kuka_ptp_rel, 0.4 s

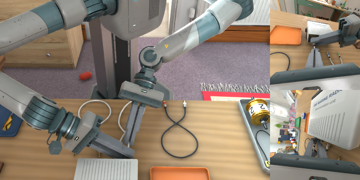R joints -50 85 42 113 119 -34 43, 563 -446 53, 63 56 -54, -35 -42 -84, 17. L joints 99 -17 -109 92 37 -44 111, 525 -411 50, 44 -70 -57, -64 -68 34, 4. Torso joints 469. Camera 879 -677 677, -56 46 -69, 63 77 0

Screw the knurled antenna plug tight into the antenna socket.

R: PTP_REL {A1 -0.01, A2 -0.09, A3 -0.20, A4 0.05, A5 0.04, A6 0.37, A7 -0.54}
R: GRIP(31.5)
L: GRIP(0.0)
